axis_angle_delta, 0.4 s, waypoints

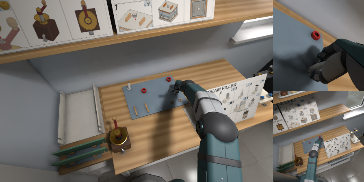R 402 660 35, 0 0 -100, 48 88 0, 24, tips 15 28 124, 21 68 125, 4 66 126. Base. Head 72 54. Camera -37 242 787, 18 55 -81, 95 -31 0

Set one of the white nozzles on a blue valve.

position: 0.0 -0.1 0.0; rotation: 0.48 0.65 0.58 0.2; gripper: 1.2; thumb: 0.0 0.6 0.0; index: 0.0 -0.6 0.0; middle: 0.0 -0.8 0.0
base: 0.0 0.0 0.0
head: -0.1 0.0
